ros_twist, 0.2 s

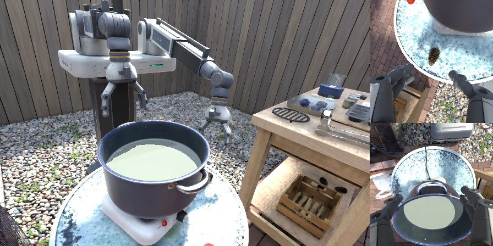R 514 -253 991, 14 0 -99, 0 100 0, 116, tips 0 -67 145, 12 66 147, -12 66 147. L 704 6 858, 24 -27 -93, -94 -31 -15, 68, tips 0 44 146, 12 -42 147, -12 -42 147. Camera 1060 -517 1239, -63 64 -44, 67 73 9

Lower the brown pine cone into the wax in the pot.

right_twist: {linear: {x: -0.002, y: 0.008, z: -0.009}, angular: {x: 0.00, y: 0.00, z: 0.00}}
right_gripper: {position: 0.116}
right_thumb: {thumb_x: 0.000, thumb_y: 0.000, thumb_z: 0.000}
right_index: {index_x: 0.000, index_y: 0.000, index_z: 0.000}
right_middle: {middle_x: 0.000, middle_y: 0.000, middle_z: 0.000}
left_twist: {linear: {x: 0.024, y: -0.049, z: -0.176}, angular: {x: -0.05, y: -0.15, z: -0.56}}
left_gripper: {position: 0.069}
left_thumb: {thumb_x: 0.000, thumb_y: 0.000, thumb_z: 0.000}
left_index: {index_x: 0.000, index_y: 0.000, index_z: 0.000}
left_middle: {middle_x: 0.000, middle_y: 0.000, middle_z: 0.000}
